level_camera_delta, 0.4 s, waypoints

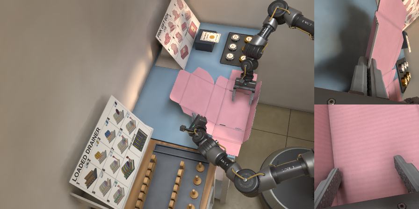R 278 1523 1002, -20 82 -53, -95 -2 32, 84. L 4 1450 880, -15 40 91, 55 -73 41, 3. Base. Camera 2382, -11 83 55, 99 13 0

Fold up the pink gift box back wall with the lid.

R501509501501501497501 L577447468502527561497 B500500500
